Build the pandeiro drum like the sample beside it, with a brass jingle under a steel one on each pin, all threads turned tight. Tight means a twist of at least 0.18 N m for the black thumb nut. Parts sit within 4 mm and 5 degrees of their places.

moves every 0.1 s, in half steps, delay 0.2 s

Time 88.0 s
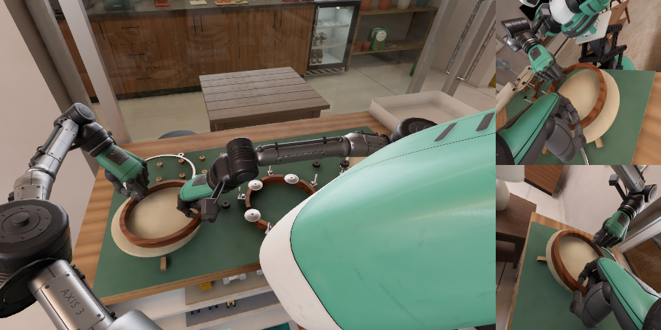C541 R475622346499600502406498535000t518534606i520555608m506543570r490540562l479540556e588576342 L430622361500600500406500534000t518462604i520448605m506456572r490460564l479461557e429573288

R619500525 L619500520500498500500t499499503i499500503
R619502523m500500497r500501497l500501498 L619502520t499498502l500501503
R620502524 L618502521t500496500
R620502524m500500497l500501498e602528468 L618504521t501497498i501503498m500500499
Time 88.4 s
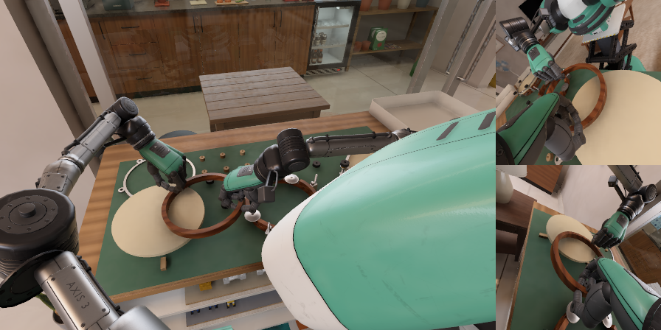C541 R499621351499600502406498535000t517534606i519556609m507544567r490540559l479540554e612578340 L454622367499600500406499535000t517461607i519448608m506457574r490460565l479461559e432571292

R619500525e592522461 L618502521m500500497r500500498l500500498
R619500525m500501498r499501499l500501499e588524454 L618500521r500500497l500500497e575532572
R618500524e579526451 L615502521t500498499i500503499m500500497
R608504522 L604508517501500499500m500500497r500500498l500499498
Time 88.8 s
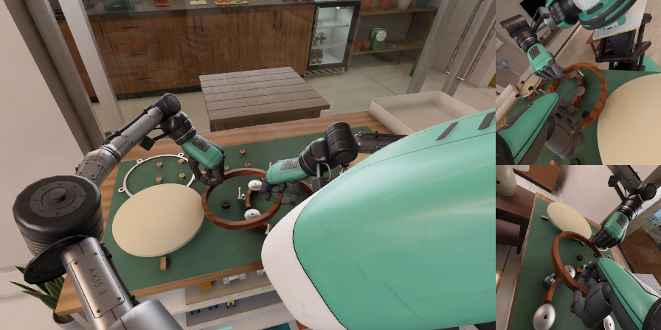C541 R520622356499600502406498535000t517535606i519556609m507544564r490541557l478541552e629581334 L475622372499600500406499535000t518460606i520448608m506456573r490460565l479461559e438571298

R590510517i502490494m500501500r500502499 L589512512r500499498
R557526510 L555526505m500500498l500499498
R525536504 L524536500t500498499
R504530499 L502530496i500502499
